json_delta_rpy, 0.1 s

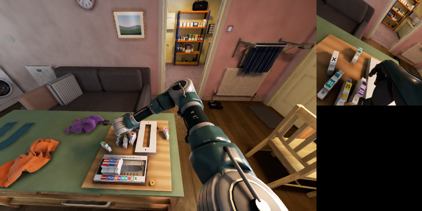R 571 -194 910, 5 4 -100, 62 -79 -1, 39, tips 15 10 125, 15 83 125, 6 44 74, -10 40 66, -22 39 60. Base. Camera 121 -59 1493, 61 -49 -63, -63 -78 0

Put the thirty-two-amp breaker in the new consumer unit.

{}
